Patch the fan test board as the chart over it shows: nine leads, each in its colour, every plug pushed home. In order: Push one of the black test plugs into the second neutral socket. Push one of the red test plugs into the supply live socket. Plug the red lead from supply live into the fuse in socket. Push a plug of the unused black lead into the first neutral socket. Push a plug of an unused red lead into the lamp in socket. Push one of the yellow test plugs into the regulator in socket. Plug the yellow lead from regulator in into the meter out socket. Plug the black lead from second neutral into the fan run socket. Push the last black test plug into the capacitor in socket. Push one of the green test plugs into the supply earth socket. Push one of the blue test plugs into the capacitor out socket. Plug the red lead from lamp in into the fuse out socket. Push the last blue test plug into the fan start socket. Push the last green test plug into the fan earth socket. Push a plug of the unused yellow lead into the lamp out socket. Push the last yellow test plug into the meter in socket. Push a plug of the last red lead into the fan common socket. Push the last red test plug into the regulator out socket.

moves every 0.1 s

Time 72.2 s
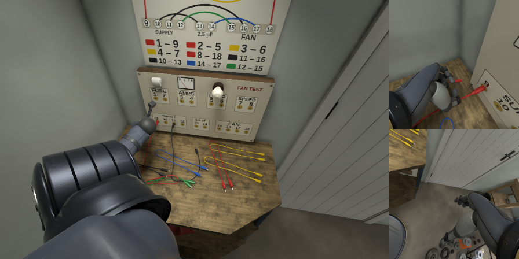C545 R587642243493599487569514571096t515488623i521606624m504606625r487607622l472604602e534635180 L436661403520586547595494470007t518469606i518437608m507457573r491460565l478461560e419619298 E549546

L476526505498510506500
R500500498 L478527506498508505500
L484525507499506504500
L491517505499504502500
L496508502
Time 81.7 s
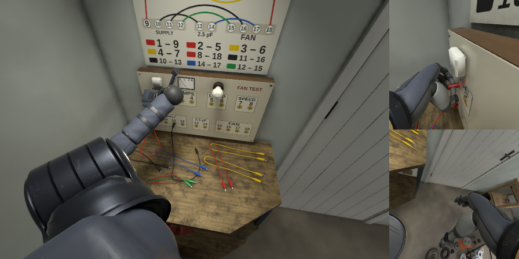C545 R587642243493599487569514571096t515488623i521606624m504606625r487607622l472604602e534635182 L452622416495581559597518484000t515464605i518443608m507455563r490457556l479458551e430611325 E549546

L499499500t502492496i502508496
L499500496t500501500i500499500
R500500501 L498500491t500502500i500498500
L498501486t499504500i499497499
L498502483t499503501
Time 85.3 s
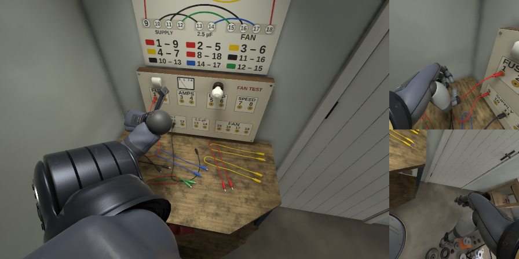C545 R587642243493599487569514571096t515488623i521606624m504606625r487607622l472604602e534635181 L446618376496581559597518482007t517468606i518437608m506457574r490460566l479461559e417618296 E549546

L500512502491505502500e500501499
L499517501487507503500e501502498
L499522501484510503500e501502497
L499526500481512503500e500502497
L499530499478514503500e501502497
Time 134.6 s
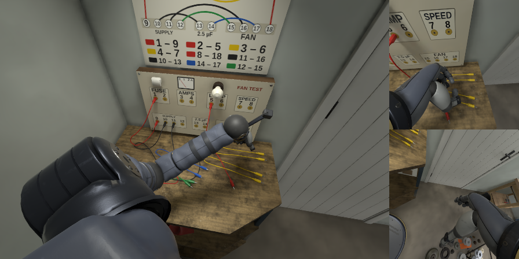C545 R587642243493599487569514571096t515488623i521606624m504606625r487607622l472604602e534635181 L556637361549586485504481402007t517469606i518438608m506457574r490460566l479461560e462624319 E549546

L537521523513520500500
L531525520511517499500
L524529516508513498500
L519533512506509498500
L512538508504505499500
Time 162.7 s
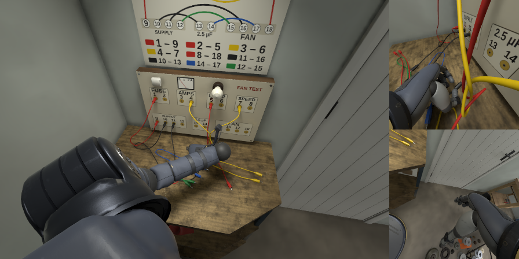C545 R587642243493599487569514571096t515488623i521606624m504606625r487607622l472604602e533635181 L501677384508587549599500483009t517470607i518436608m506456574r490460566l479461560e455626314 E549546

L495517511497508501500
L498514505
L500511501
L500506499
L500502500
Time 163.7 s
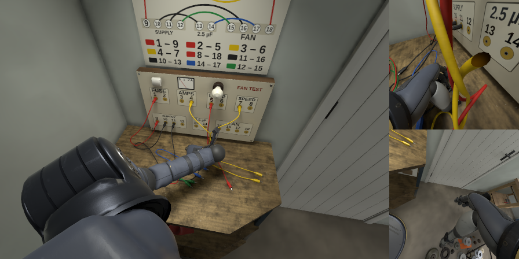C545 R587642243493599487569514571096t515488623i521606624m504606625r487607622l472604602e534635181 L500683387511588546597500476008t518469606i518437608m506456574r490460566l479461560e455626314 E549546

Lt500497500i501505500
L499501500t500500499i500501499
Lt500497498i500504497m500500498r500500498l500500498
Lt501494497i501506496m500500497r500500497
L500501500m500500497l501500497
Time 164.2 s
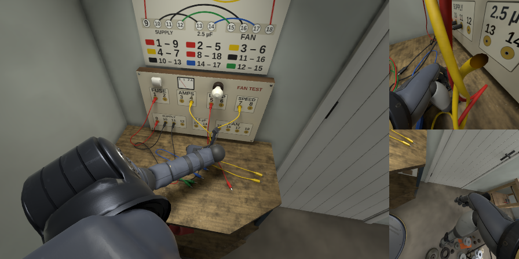C545 R587642243493599487569514571096t515488623i521606624m504606625r487607622l472604602e534635181 L500683386511588546597500476003t518467605i518441606m506456572r490460564l479461558e455626314 E549546

L500497500i501504499m500500497r500500497
L500482500499500499500t500498500i500502500m500500497r500500497l501499497
L501466500499500498500m500500497
L502458496500499497500i500503499m500500497r500500497l500500498e489495506
L504457490499499496500t500497499i501505498m500500497l500500498
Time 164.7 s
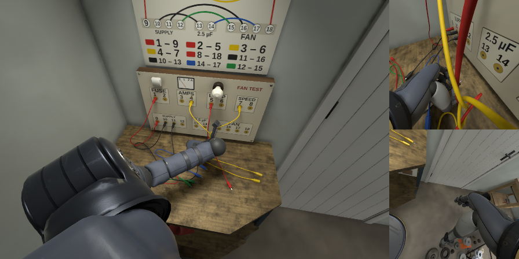C545 R587642243493599487569514571096t515488623i521606624m504606625r487607622l472604602e534635181 L501672386513588545597497476002t518466606i518441607m507456568r490460560l479460555e452625315 E549546

L507460484499499496500t500496498m500500497r500499497l500500498
L511466478499499495500t501495498i501506498m500500497l500499498
L517473475499498495500t501494497i501506497
L523479475499498495500t501493497i501507497m500499498r499499498l500499499
L531486478499499495500t501492497l500499499e529511486
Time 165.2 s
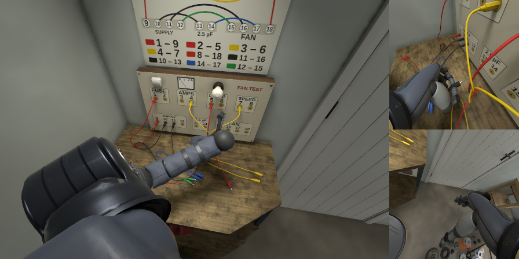C545 R587642243493599487569514571096t515488623i521606624m504606625r487607622l472604602e534635181 L508654374520588544597488479001t518465605i518443607m507456564r490459557l479459552e454626314 E549546

L535491483499499495500t501492497i501508497r499499499e541514476
L537494494499498495500t501494498i501505498r500498499l500499499e547511477
L538496506499498494500t501497499i500503498e544502489
L536499517499499495500i501503498r500499500e535494507
L532501525499499495500t502497499i501504498m500500501l500501501e528489517
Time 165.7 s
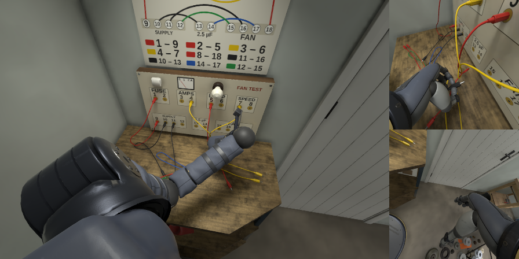C545 R587642243493599487569514571096t515488623i521606624m504606625r487607622l472604602e533635181 L528651374527586543596479482002t517465606i518442608m507455563r490457556l478458551e475629308 E549546

L525505528499499496500e523488518
L519509529499499496500t502495498i501505497
L514512527500500497500i501506497l501500500
L510513524500500498500t502493497i501507496m500500499
R500500499 L507514520
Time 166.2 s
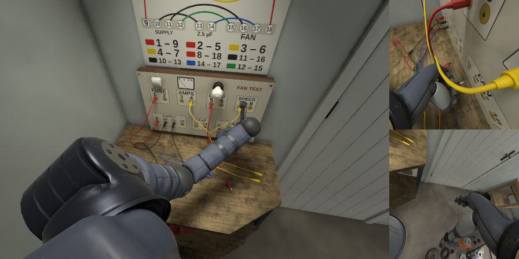C545 R587642243493599487569514571096t515488623i521606624m504606625r487607622l472604602e534635181 L538657388532585542595473483001t517465606i519443608m507455564r490457556l478459551e485623315 E549546

L504513515t502492496i501508495
R500500500 L501509508
L499504503t501493497i501507496r500500499
Lt501496499i501505498l500499499
Lt501497499i501504498
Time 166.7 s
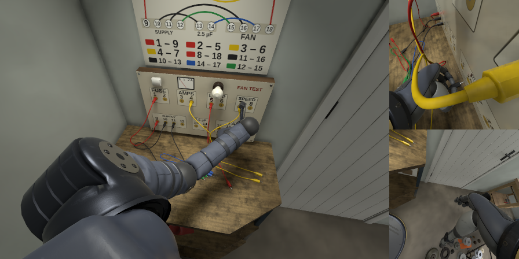C545 R587642243493599487569514571096t515488623i521606624m504606625r487607622l472604602e534635180 L539661392532585542595473483001t517465606i518443608m507455563r490457556l478459551e487621316 E549546

Lm500500501r500500501l500500501
hold
L500500500500500498500
L500500500499500493500
L500501500498501487500
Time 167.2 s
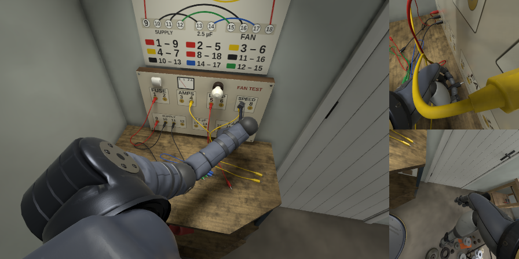C545 R587642243493599487569514571096t515488623i521606624m504606625r487607622l472604602e534635181 L539661392536584541593469483002t517465606i519443608m507455564r490457557l478458552e486622316 E549546

L500500500498501485500
L500500500498501486500
L501500500499500490500
hold
L500500500500500499500
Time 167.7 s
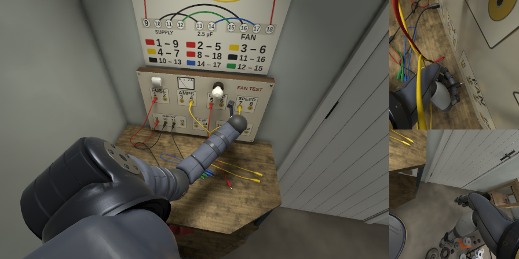C545 R587642243493599487569514571096t515488623i521606624m504606625r487607622l472604602e534635181 L540661392552576539585450484002t517465606i519443608m507455564r490457557l478458552e481625313 E549546

L500500500
hold
hold
L500500502t502494498i501506497
L501500505l501500499
L501500506t502493497m500500499r500500499
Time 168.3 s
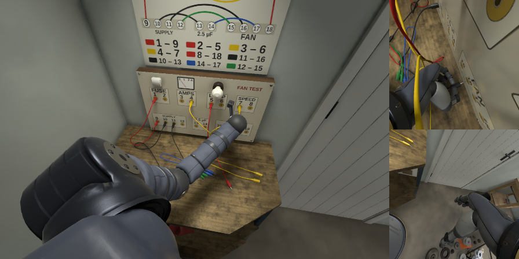C545 R587642243493599487569514571096t515488623i521606624m504606625r487607622l472604602e534635181 L540661393552576539585450483001t518465606i519443608m507455564r490457557l478458552e482625313 E549546

L500500504l500500499
L500499503
L500499503i501507496
L500498503
L500497503
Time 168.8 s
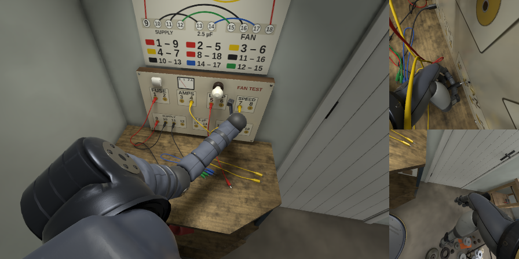C545 R587642243493599487569514571096t515488623i521606624m504606625r487607622l472604602e534635181 L540660395552576539585450483001t518465606i518443608m507455563r490457556l478459551e482624315 E549546

L499497503
L499497503
L499498504501499500500t503492496i502509495
L500499505502499499500t503490496i502510495e498499503
L501499504502499499500t503489495i502511494e498499503
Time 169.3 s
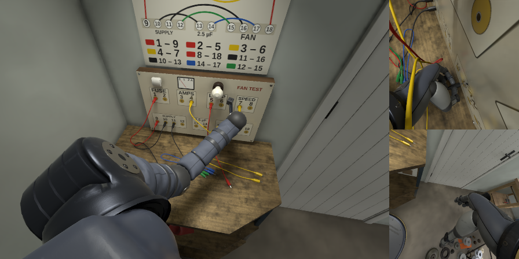C545 R587642243493599487569514571096t515488623i521606624m504606625r487607622l472604602e534635181 L540659396552575540585450483001t518465606i519443608m507455563r490457556l478459551e482623316 E549546

L500499503t503487494i502512493
Lt503486493i503514492
hold
Li503514491
hold
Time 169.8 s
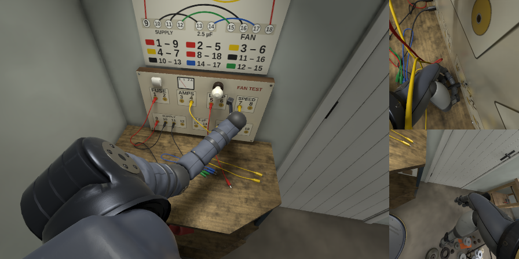C545 R587642243493599487569514571096t515488623i521606624m504606625r487607622l472604602e534635181 L540659397552575541585450484000t517464606i518443608m507455563r490457556l478459551e482623316 E549546

Lt504484491i504516489
L500500505502499500500t504478486i505521484
L501500508503498500500t505477485i506522483
L501499510504498499500
L501499512504498499500
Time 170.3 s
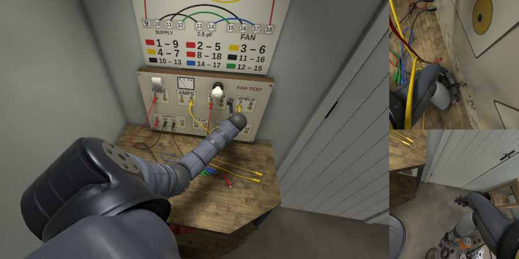C545 R587642243493599487569514571096t515488623i521606624m504606625r487607622l472604602e534635181 L540659398552573544585450483000t517464606i518443608m507455563r490457556l478459551e482623316 E549546

L501499513504497499500
R500500502 L501500512504497499500
L501500513t504477484
L501500514
hold
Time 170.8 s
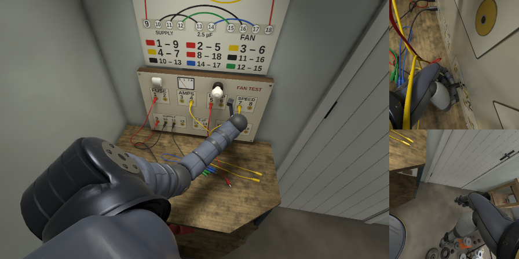C545 R587642244493599487569514571096t515488623i521606624m504606625r487607622l472604602e534635182 L541659400551571549585450484000t515464605i518442608m507455563r490457556l478459551e483623317 E549546

hold
hold
L500500506t506479488i505521485m500500501l500500501
L499499499500501501500t505489494i503512492m500501505r500501504l501502502
L493492486500504503500t503500500i500500497m500501509r500503508l501501504
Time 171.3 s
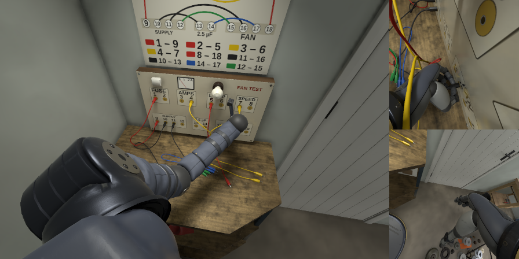C545 R587642243493599487569514571096t515488623i521606624m504606625r487607622l472604602e534635180 L540659398550572548586451484000t516464606i520442609m507456566r490458558l478460552e482624315 E549546

L486485472500508507500t502505501i499495499m500499508r500502506l501501505
L482482459502513512500m500500506l500501504e470512487
L481483454504517515500m500500502r500500502l500500502e464510488
L478486456505520517500m500500501r500500502l500500502e459508490
L473488460505522519500m500501501r500500502e454504492
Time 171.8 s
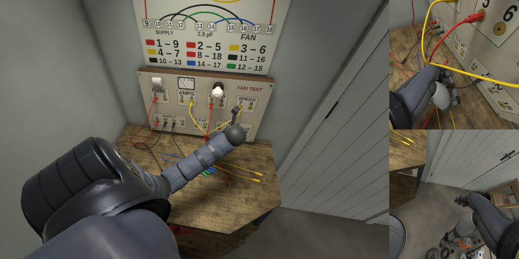C545 R587642243493599487569514571096t515488623i521606624m504606625r487607622l472604602e534635181 L530651377544581540586474457007t517469606i518438608m507456573r490460564l478460557e467629309 E549546

L467488464507522519500m499501502r500500502l500500502e447499495
L462486467509522518500e441493498
L456485471510523518500e434485501
L453484475511523517500l501501501e428475502
L451484478513522516500e424463502
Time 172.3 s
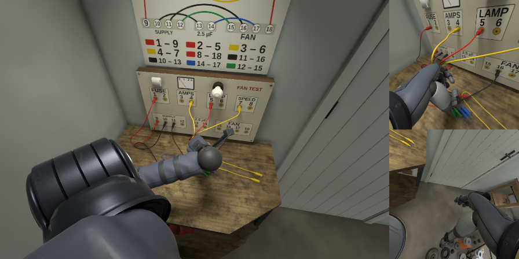C545 R587642243493599487569514571096t515488623i521606624m504606625r487607622l472604602e534635181 L507643362532586539563512423007t517469606i518438608m506457575r490460566l479461559e434623309 E549546

L453485480513521514500e428454503
L471490487508513509500e455467503
Le485487501
L501500500500500500500
hold
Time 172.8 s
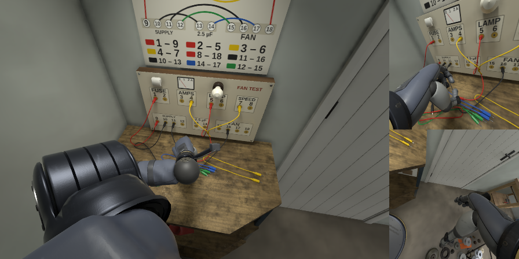C545 R587642243493599487569514571096t515488623i521606624m504606625r487607622l472604602e533635181 L496640357529585543548526416007t517469606i518438608m506457575r490460566l479461560e414610310 E549546

hold
hold
L499500500
hold
L500501501
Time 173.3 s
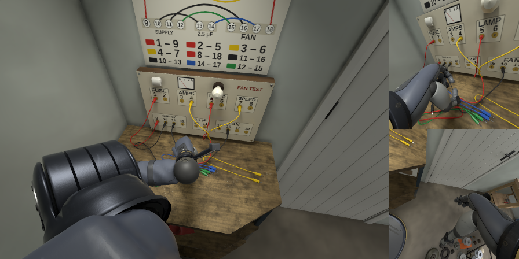C545 R587642243493599487569514571096t515488623i521606624m504606625r487607622l472604602e534635181 L497640358529585543548525416007t517469606i518438608m506457575r490460566l479461560e414610310 E549546

hold
L499500500
hold
hold
hold
L499502501499500502500
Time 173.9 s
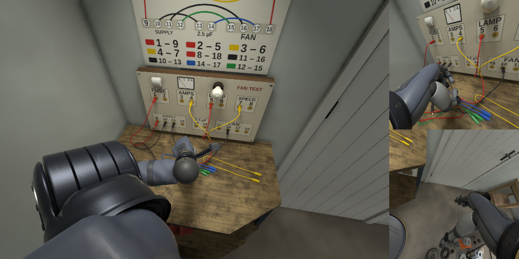C545 R587642243493599487569514571096t515488623i521606624m504606625r487607622l472604602e534635181 L496640358529586543548525416007t517469606i518438608m506457575r490460566l479461560e414610310 E549546

L497505502498501504500e500501499
L495508504496502506500e500502497
L493512504494502508500e501502497
L491514506492502511500e502503497
L488517506490503513500e502503496
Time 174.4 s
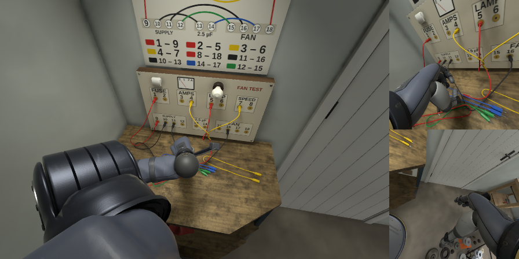C545 R587642243493599487569514571096t515488623i521606624m504606625r487607622l472604602e534635181 L492646360517593533542523412007t517469606i518438608m506457575r490460566l479461560e415611309 E549546

L486519507488504514500e501504496
L484522507486505514500e501505495
L482523506484507514500e502505494
L480523504482508514500e502505494
L479522502480510513500e502505494
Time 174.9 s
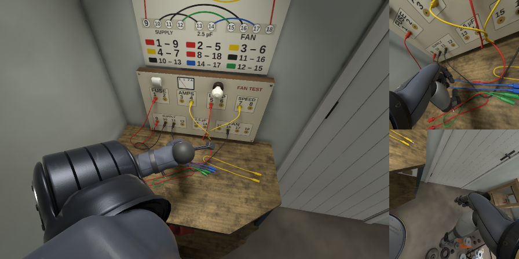C545 R587642243493599487569514571096t515488623i521606624m504606625r487607622l472604602e534635181 L482658362494600504526505404007t517469607i518438608m506457575r490460566l479461560e416613306 E549546

L479522501478511511500e503506493
L478521499477513508500e503506492
L479520498477514505500e503506492
L479518496477515502500e503506492
L481515495477517498500e503506492
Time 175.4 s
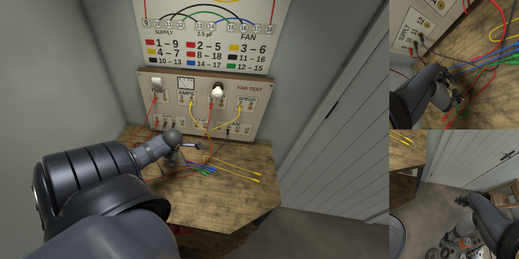C545 R587642243493599487569514571096t515488623i521606624m504606625r487607622l472604602e534635181 L470669359480592466502465406007t517469607i518438608m506457575r490460566l479461560e417616302 E549546

L483513494479518494500e503506491
L484511494481518490500e503505490
L485509494484518487500e503505490
L487507495487518484500e503505491
L489505496490517481500e503505491
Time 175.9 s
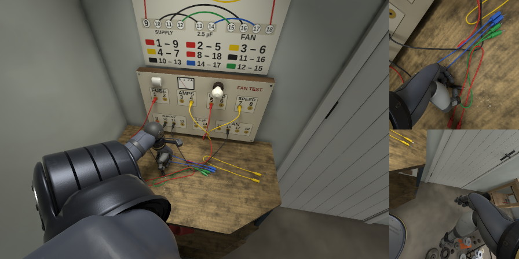C545 R587642243493599487569514571096t515488623i521606624m504606625r487607622l472604602e534635181 L462674355484582445463443426007t517469607i518438608m506457575r490460566l479461560e419619297 E549546

L490503497494516480500e503505491
L490502499498515479500e503505491
L491501500500513479500e503505492
L492499501503511480500e503504492
L492499502506509481500e503503492
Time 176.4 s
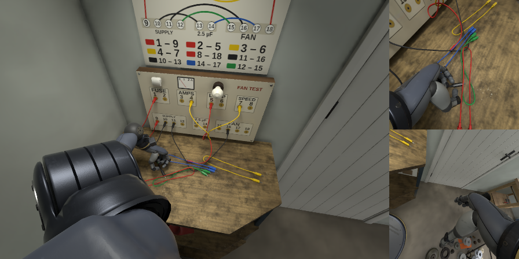C545 R587642243493599487569514571096t515488623i521606624m504606625r487607622l472604602e534635181 L459674355503584446428464440007t517469606i518438608m506457575r490460566l479461560e421621293 E549546

L492499502507508482500e502503493
L492499502507506484500e502503494
L493498503508504486500
L494498504508503489500
L495498503507502491500
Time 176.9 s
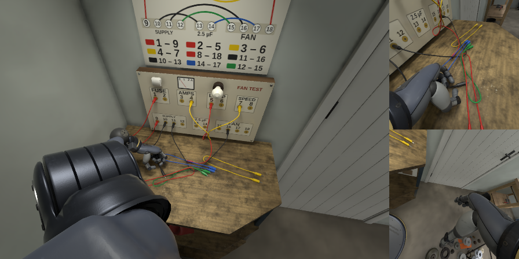C545 R587642243493599487569514571096t515488623i521606624m504606625r487607622l472604602e534635181 L456673358521588457417493444007t517469607i518438608m506457575r490460566l479461560e421623289 E549546

L496498502505501493500
L497499501503501496500
L498500500502501498500
hold
L500500500
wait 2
